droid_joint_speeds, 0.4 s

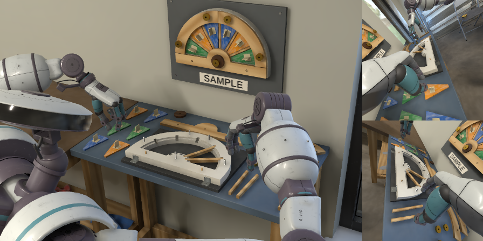R joints 114 35 -62 97 93 -76 -19, 762 -13 935, 1 1 -100, 22 97 1, 82, tips 21 8 153, 33 109 155, 9 113 154. L joints 97 99 -54 119 123 -58 -40, 558 434 936, 6 -8 -99, -57 82 -10, 4, tips 21 -41 153, 24 -76 155, 9 -54 93. Torso joints 267. Camera -110 -924 1755, 51 72 -48, 80 -60 -5

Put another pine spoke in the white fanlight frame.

[-0.07, 0.05, 0.09, -0.32, 0.35, -0.32, -0.92, 0.58, -0.001, 0.031, 0.000, 0.000, -0.034, 0.000, 0.000, -0.033, 0.000, 0.00, 0.00, 0.00, 0.00, 0.00, 0.00, 0.00, 0.96, 0.000, 0.000, 0.000, 0.000, 0.000, 0.000, 0.000, 0.000, 0.000, -0.001]
